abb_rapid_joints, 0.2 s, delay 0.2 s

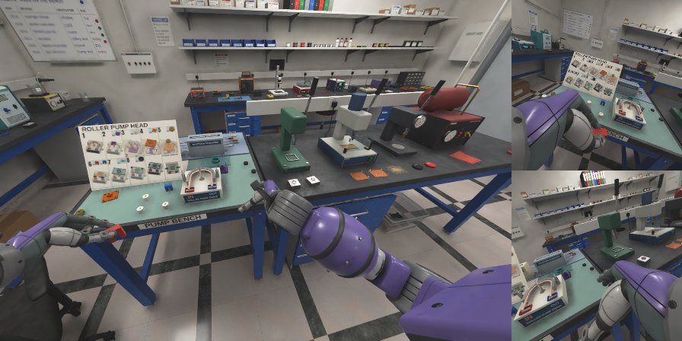R joints 35 37 -31 128 2 -78 109, 513 -153 162, 55 49 -68, 67 -75 0, 96, tips 15 -12 123, 21 106 124, 4 106 125, -13 107 122. L joints 28 69 -16 130 46 -48 90, 470 201 219, 28 -68 -68, -93 -38 0, 4, tips 15 -33 124, 16 -59 125, 7 -45 62, -10 -43 56. Torso joints 494. Base. Head -20 36. Camera 134 -30 553, 76 -28 -58, -34 -94 0
T_ROB_R: MoveAbsJ [34.9,37.0,-30.6,127.7,2.1,-78.4,108.8], vmax, fine, tool0;
T_ROB_R: g_MoveTo 96.0;
T_ROB_R: Set_thumb [15.0,-12.1,123.1];
T_ROB_R: Set_index [21.1,105.7,124.2];
T_ROB_R: Set_middle [4.0,106.4,125.3];
T_ROB_R: Set_ring [-12.5,106.7,121.6];
T_ROB_L: MoveAbsJ [28.2,68.7,-16.2,130.4,45.8,-47.7,90.2], vmax, fine, tool0;
T_ROB_L: g_MoveTo 3.6;
T_ROB_L: Set_thumb [15.4,-33.3,124.2];
T_ROB_L: Set_index [15.7,-59.2,125.3];
T_ROB_L: Set_middle [6.7,-44.7,62.4];
T_ROB_L: Set_ring [-10.1,-43.0,55.9];
Set_torso [493.5];
Set_base [0.0,0.0,0.0];
Set_head [-20.1,35.5];

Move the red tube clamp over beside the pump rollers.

T_ROB_R: MoveAbsJ [34.8,37.0,-30.6,127.9,2.0,-78.5,108.9], vmax, fine, tool0;
T_ROB_R: Set_thumb [14.9,-12.0,123.1];
T_ROB_R: Set_index [21.1,105.6,124.3];
T_ROB_R: Set_middle [3.9,106.3,125.3];
T_ROB_R: Set_ring [-12.6,106.7,121.6];
T_ROB_L: MoveAbsJ [27.8,68.9,-16.0,130.6,45.7,-47.5,90.5], vmax, fine, tool0;
T_ROB_L: g_MoveTo 0.0;
T_ROB_L: Set_thumb [16.8,-45.2,120.4];
T_ROB_L: Set_index [17.7,-46.7,121.1];
T_ROB_L: Set_middle [6.6,-44.8,62.4];
T_ROB_L: Set_ring [-10.1,-42.6,56.1];
Set_base [52.8,34.4,-3.9];
